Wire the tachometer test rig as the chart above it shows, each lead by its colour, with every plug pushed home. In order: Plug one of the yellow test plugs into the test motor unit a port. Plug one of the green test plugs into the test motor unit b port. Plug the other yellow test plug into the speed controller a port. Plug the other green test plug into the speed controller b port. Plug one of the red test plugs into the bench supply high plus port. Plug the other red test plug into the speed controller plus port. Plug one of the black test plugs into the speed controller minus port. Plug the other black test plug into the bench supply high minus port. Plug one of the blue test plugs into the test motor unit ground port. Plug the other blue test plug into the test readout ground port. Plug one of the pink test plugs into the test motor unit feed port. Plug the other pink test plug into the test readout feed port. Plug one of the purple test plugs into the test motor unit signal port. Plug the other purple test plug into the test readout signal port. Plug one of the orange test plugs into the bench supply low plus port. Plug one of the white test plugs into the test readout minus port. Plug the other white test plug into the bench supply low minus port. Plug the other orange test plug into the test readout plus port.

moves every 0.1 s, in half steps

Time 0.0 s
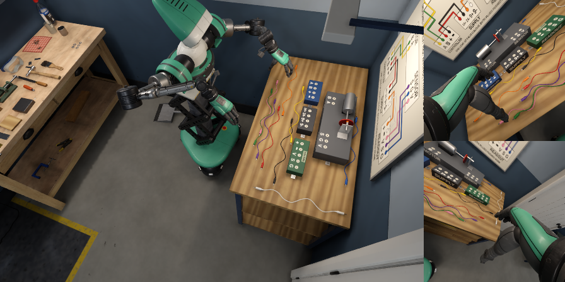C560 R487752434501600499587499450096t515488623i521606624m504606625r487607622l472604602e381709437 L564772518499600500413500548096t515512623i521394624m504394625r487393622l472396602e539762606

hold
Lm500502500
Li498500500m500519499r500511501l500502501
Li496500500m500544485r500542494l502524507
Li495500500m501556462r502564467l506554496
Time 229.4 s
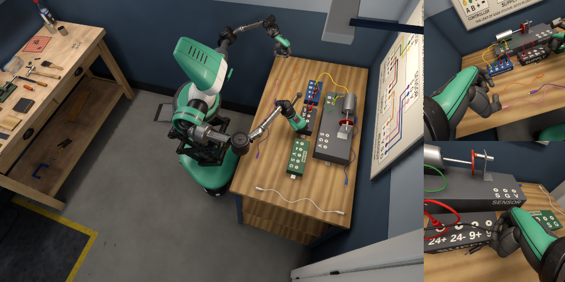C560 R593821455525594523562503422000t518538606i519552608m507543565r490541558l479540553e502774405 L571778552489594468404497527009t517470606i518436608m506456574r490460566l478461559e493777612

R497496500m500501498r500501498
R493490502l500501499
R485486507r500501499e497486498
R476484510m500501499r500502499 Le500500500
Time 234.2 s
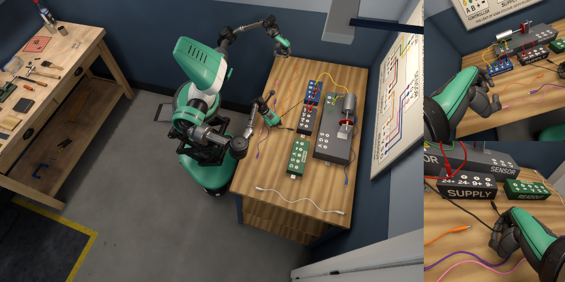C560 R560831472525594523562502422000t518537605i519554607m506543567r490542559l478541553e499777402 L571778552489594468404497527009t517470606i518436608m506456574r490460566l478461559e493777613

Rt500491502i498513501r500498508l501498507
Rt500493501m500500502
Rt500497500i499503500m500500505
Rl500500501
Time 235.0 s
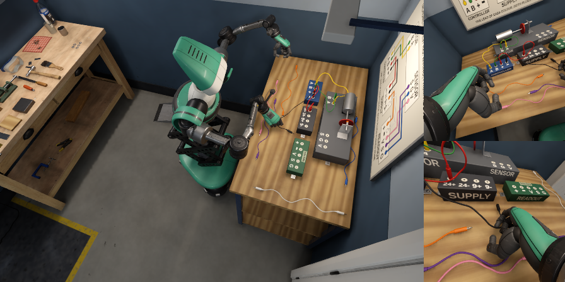C560 R560828471526594523562502422010t518529607i517565608m506544574r490540566l478539559e499776402 L571778552489594468404497527009t517470606i518436608m506456574r490460566l478461559e493777613

R502466497500508500500e502480504
R505474494501516498500 Le501504498
R509486491502526497500
R510496490504532495500
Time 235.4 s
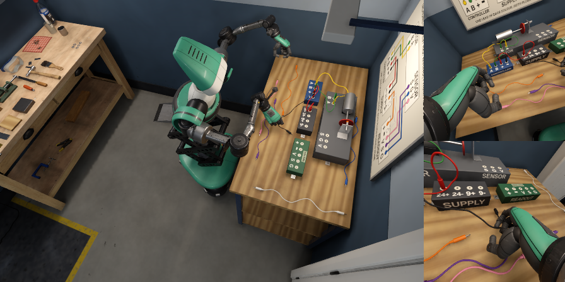C560 R562824470530593520550503414010t518529607i517565608m506544574r490540566l478539559e501775403 L571778552489594468404497527009t517470606i518436608m506456574r490460566l478461559e493777613

R514498488502534494500
R512502487502536494500e510504524
R511504488502536494500e510504524 Le500502500
R511504488502536494500e511506525
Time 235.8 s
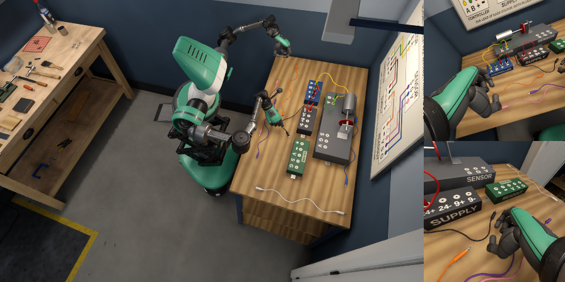C560 R565824467539591513527502404010t518529607i517565608m506544574r490540566l478539559e503776408 L571778552489594468404497527009t517470606i518436608m506456574r490460566l478461559e493777613

R512506487502536494500
R512502487500534493500
R511500488499532494500
R509500491499528494500
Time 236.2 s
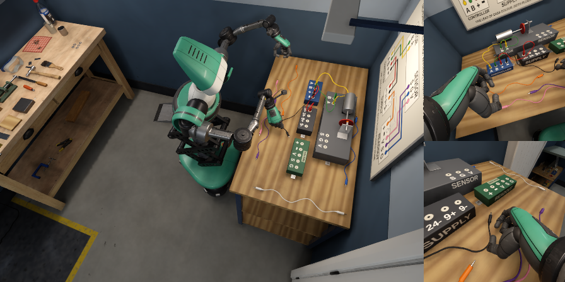C560 R568824464545589503503503400010t518529607i517565608m506544574r490540566l478539559e505778414 L571778552488594468404497527009t517470606i518436608m506456574r490460566l478461559e493778612

R506502495501522496500
hold
R501500498500504500500
hold
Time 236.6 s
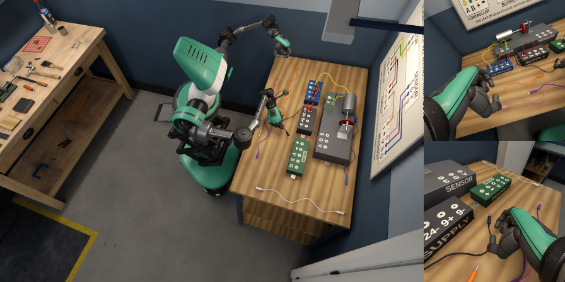C560 R568825463547588500495503400010t518529607i517565608m506544574r490540566l478539559e506779416 L571778552489594468404497527009t517470606i518436608m506456574r490460566l478461559e493778612

hold
hold
R487490481500492500500 L498510479499496502500
R474480461500486500500 L497522453497492500500
R459468438499480502500e462474416 L494534424497488500500
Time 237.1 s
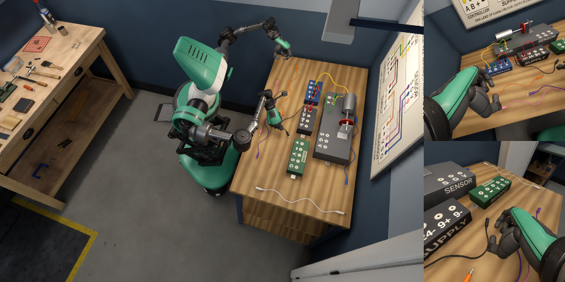C560 R566823460547588502500503400010t518529607i517565608m506544574r490540566l478539559e503778410 L571780548489594467403497524009t517470606i518436608m506456574r490460566l478461559e494777612

R451462425500474503500e447468399 L493540408497486500500
R445460416500472503500e430470392 L493544401496486499500
R442460416499472504500e418478395 L494550399496484499500
R444456417499470504500e405476403 L493548398494484501500
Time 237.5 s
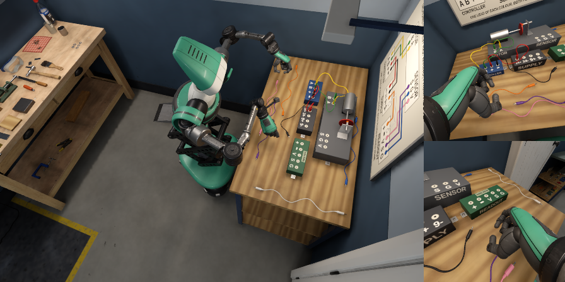C560 R555815443544589511519503402010t518529607i517565608m506544574r490540566l478539559e490772388 L571789528493593464401497513009t517470606i518436608m506456574r490460566l478461559e499775611

R442460416499470504500e393480412 L491548400494484501500
R444458414498472503500e380484417 L493546398496482499500
R444460414498472503500e370490430 L493546398496482499500
R444458414498470503500e360492445 L493548398493484500500
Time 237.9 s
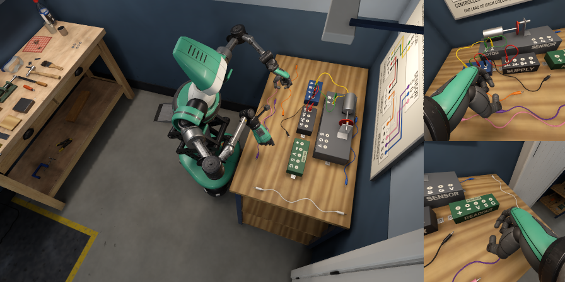C560 R543806426538591519540502408010t518529607i517565608m506544574r490540566l478539559e465769371 L569799506497592460400497501009t517470606i518436608m506456574r490460566l478461559e513770604

R444458414498470503500 L494548399493484500500
R442456416498472503500 L494548399496482499500
R442460416498472503500 L494548399496482499500e583486410
R444460414498470503500 L494548399494482498500e575490404
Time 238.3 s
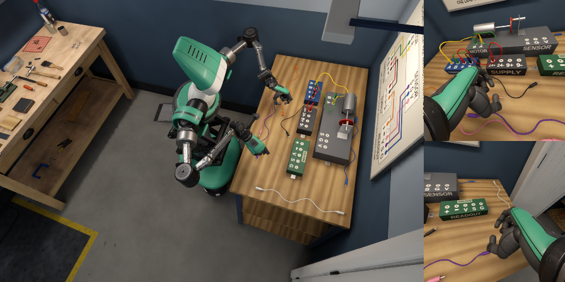C560 R531798409531592525558502419010t518529607i517565608m506544574r490540566l478539559e434770365 L569810484502590457401497490009t517470606i518436608m506456574r490460566l478461559e531766587

R444458414498470503500 L495548402494484498500e566498392
R444458414498470503500 L494548409496486499500e554504398
R442458416499470502500 L495548422496486499500
R442458416498470503500 L497542446497490498500
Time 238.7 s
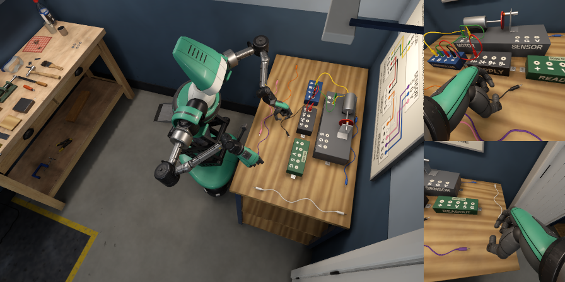C560 R519789391523593530574503433010t518529607i517565608m506544574r490540566l478539559e411772369 L568820465507589454402497479009t517470606i518436608m506456574r490460566l478461559e543767566

R442458416496470502500 L498534469498494499500
R446458418496470502500 L499518487
R447460424496472502500
R456466435497476500500e489510505
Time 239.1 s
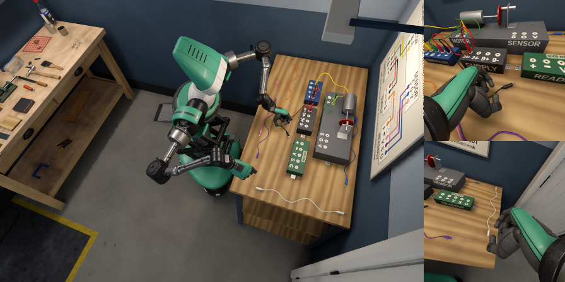C560 R507781373516593532586503450010t518529607i517565608m506544574r490540566l478539559e402774373 L568825460509588454403497476009t517470606i518436608m506456574r490460566l478461559e545769560

R467476451497482500500
R482488474499490502500
hold
hold
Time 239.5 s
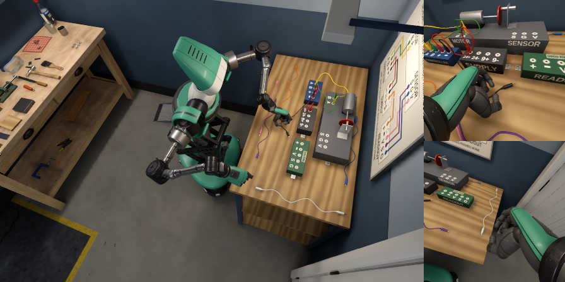C560 R502778367513594533590503457010t518529607i517565608m506544574r490540566l478539559e401775373 L568825460509588454403497476009t517470606i518436608m506456574r490460566l478461559e545769561

hold
hold
hold
L506504492
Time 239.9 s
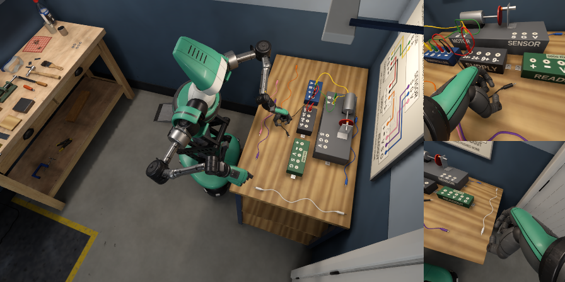C560 R502778367512594532590503457010t518529607i517565608m506544574r490540566l478539559e401775373 L568825460509588454403497476009t517470606i518436608m506456574r490460566l478461559e545769561

L513512482
L519520474
L522526474
L518532479e505510476
